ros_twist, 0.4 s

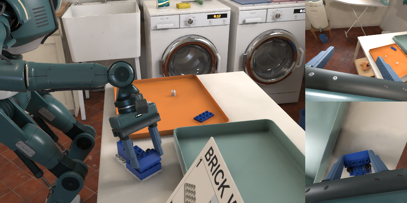R 478 -557 53, 25 -32 -91, -80 -60 0, 63. L 442 282 379, 82 -29 -50, -35 -93 -4, 110. Base. Camera 494 -1158 510, 1 89 -46, 100 -3 -5

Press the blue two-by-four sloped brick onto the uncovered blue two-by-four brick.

right_twist: {linear: {x: 0.000, y: 0.000, z: -0.010}, angular: {x: 0.00, y: 0.00, z: 0.00}}
right_gripper: {position: 0.053}
left_twist: {linear: {x: 0.000, y: 0.000, z: 0.000}, angular: {x: 0.00, y: 0.00, z: 0.00}}
left_gripper: {position: 0.110}
cmd_vel: {linear: {x: 0.000, y: 0.000}, angular: {z: 0.000}}
